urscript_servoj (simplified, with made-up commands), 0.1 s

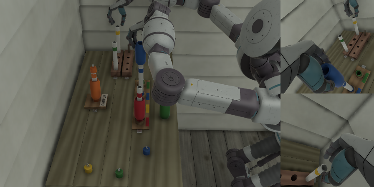R joints -35 114 76 60 87 -61 14, 855 -742 255, 0 0 -100, 94 -33 0, 43, tips 22 26 153, 33 90 155, 9 90 155. L joints 134 4 -75 91 69 -85 57, 692 -294 340, -1 -1 -100, -87 49 0, 48, tips 21 -22 153, 33 -90 155, 9 -90 154. Torso joints 305. Base. Camera 626 1314 1240, 3 -80 -60, -100 -4 0
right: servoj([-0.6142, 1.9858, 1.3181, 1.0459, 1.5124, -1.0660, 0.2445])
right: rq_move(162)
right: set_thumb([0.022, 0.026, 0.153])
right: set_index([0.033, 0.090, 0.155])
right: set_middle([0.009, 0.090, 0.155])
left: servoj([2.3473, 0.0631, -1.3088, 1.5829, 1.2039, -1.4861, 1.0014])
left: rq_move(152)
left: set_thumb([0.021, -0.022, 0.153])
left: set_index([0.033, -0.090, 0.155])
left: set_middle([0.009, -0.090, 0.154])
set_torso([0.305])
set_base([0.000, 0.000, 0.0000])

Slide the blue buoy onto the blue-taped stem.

right: rq_move(161)
right: set_thumb([0.022, 0.027, 0.153])
right: set_index([0.033, 0.089, 0.155])
right: set_middle([0.009, 0.089, 0.155])
left: servoj([2.3381, 0.0653, -1.3137, 1.5918, 1.1951, -1.4825, 1.0075])
left: rq_move(183)
left: set_thumb([0.021, -0.036, 0.151])
left: set_index([0.033, -0.083, 0.154])
left: set_middle([0.009, -0.083, 0.153])
